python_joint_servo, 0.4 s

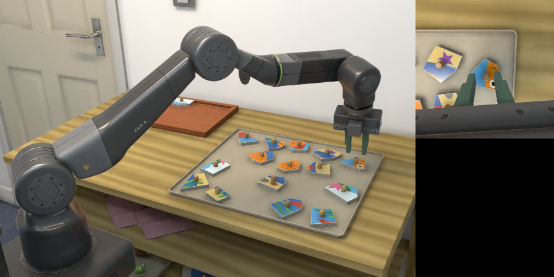R joints 35 69 27 11 73 -45, 679 -472 56, 25 4 -97, 13 -99 0, 28. Torso joints 408. Base. Camera -525 -791 683, 76 49 -44, 52 -85 -5
arm.servo_j([0.619, 1.197, 0.476, 0.184, 1.283, -0.787])
arm.gripper.move(0.028)
torso.move(0.408)
base.move(0.000, 0.000, 0.000)

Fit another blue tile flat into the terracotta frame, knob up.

arm.servo_j([0.621, 1.200, 0.482, 0.186, 1.270, -0.791])
